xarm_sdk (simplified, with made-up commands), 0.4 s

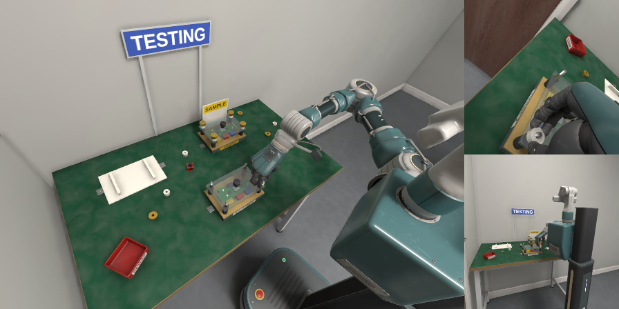R 366 10 868, 0 0 -100, 12 99 0, 13, tips 14 31 124, 24 59 126, 6 58 125, -10 43 56, -22 42 51. Base. Camera 212 425 1460, 39 -54 -75, -73 -68 12
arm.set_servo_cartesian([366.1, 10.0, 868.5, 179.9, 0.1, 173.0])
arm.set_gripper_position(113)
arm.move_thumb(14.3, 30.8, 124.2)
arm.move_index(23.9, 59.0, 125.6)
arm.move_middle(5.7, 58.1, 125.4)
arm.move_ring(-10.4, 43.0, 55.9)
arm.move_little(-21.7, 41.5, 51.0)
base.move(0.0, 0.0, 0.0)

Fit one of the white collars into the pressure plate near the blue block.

arm.set_servo_cartesian([366.3, 10.3, 862.1, 179.9, 0.1, 173.0])
arm.set_gripper_position(0)
arm.move_thumb(15.8, 48.3, 118.5)
arm.move_index(22.1, 49.1, 122.9)
arm.move_middle(5.5, 50.5, 122.0)
arm.move_ring(-10.7, 43.3, 55.4)
arm.move_little(-21.2, 41.5, 51.1)
base.move(0.1, 0.1, 0.0)
